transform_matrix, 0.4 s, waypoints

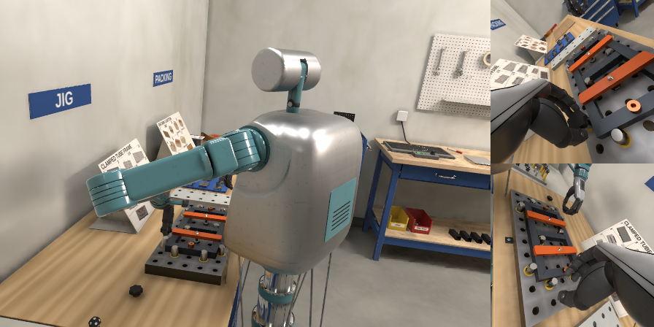R 382 -220 168, 0 0 -100, 34 94 0, 27, tips 15 26 124, 24 68 125, 6 68 125. L 365 167 114, 0 0 -100, -64 77 0, 33, tips 15 -22 124, 24 -70 126, 6 -70 125. Base. Camera -491 939 733, 56 -77 -30, -79 -60 10
right matrix: -0.940 0.341 -0.001 0.382 0.341 0.940 0.001 -0.220 0.001 0.000 -1.000 0.168; gripper: 0.027; thumb: 0.015 0.026 0.124; index: 0.024 0.068 0.125; middle: 0.006 0.068 0.125
left matrix: -0.766 -0.642 0.001 0.365 -0.642 0.766 0.004 0.167 -0.003 0.003 -1.000 0.114; gripper: 0.033; thumb: 0.015 -0.022 0.124; index: 0.024 -0.070 0.126; middle: 0.006 -0.070 0.125
base: 0.000 0.000 0.000

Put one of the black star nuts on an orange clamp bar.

right matrix: -0.940 0.341 -0.001 0.382 0.341 0.940 0.001 -0.220 0.002 0.001 -1.000 0.169
left matrix: -0.928 -0.373 0.005 0.330 -0.373 0.928 0.003 0.089 -0.005 0.001 -1.000 0.124; gripper: 0.018; thumb: 0.016 -0.034 0.122; index: 0.023 -0.064 0.125; middle: 0.006 -0.065 0.124
